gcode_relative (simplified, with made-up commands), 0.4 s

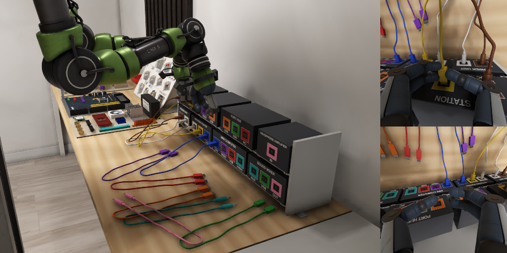R 512 -119 971, 21 24 -95, -5 97 23, 19, tips 0 -18 129, 12 18 131, -12 18 131. L 553 133 923, 0 -23 -97, 18 96 -23, 7, tips 0 11 126, 12 -12 130, -12 -13 130. Base. Camera 55 -998 1305, 39 85 -36, 91 -42 0

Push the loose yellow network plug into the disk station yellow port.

T1 G91 G1 X0.0 Y0.0 Z0.0 A0.0 B0.0 C0.0 S19.2
T2 G91 G1 X6.3 Y-0.6 Z0.8 A0.0 B0.0 C0.0 S0.0
T2 M100 (thumb) 0.0 -9.8 -9.8
T2 M100 (index) 0.0 9.9 -7.0
T2 M100 (middle) 0.0 8.8 -7.0
